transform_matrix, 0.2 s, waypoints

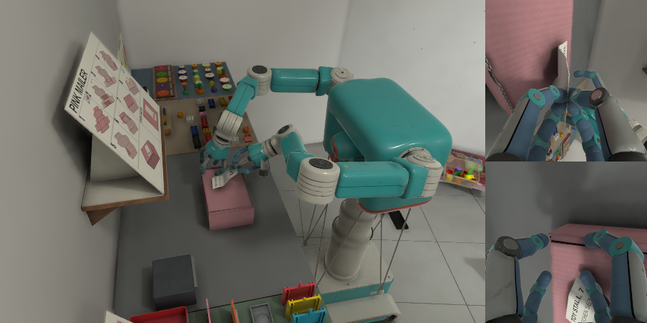R 591 -99 885, 35 -12 -93, -65 68 -33, 55, tips 0 -35 123, 35 0 123, 0 34 123, -35 0 123. L 507 -24 939, 78 -21 -59, 54 71 45, 2, tips 0 8 122, 7 0 121, 0 -7 122, -7 0 122. Base. Camera 659 878 1721, -15 -75 -64, -98 19 0
right matrix: -0.675 -0.652 0.347 0.591 -0.721 0.682 -0.122 -0.099 -0.157 -0.332 -0.930 0.885; gripper: 0.055; thumb: 0.000 -0.035 0.123; index: 0.035 0.000 0.123; middle: 0.000 0.034 0.123; ring: -0.035 0.000 0.123
left matrix: -0.330 0.537 0.776 0.507 0.668 0.714 -0.210 -0.024 -0.667 0.449 -0.594 0.939; gripper: 0.002; thumb: 0.000 0.008 0.122; index: 0.007 0.000 0.121; middle: 0.000 -0.007 0.122; ring: -0.007 0.000 0.122
base: 0.000 0.000 0.000

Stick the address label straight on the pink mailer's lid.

right matrix: -0.675 -0.651 0.347 0.592 -0.722 0.680 -0.130 -0.100 -0.151 -0.338 -0.929 0.881; gripper: 0.067; middle: 0.000 0.046 0.125
left matrix: -0.336 0.531 0.778 0.508 0.665 0.719 -0.203 -0.024 -0.667 0.449 -0.595 0.939; gripper: 0.000; thumb: 0.000 0.005 0.120; index: 0.000 0.000 0.118; middle: 0.000 0.002 0.116; ring: -0.001 0.001 0.119
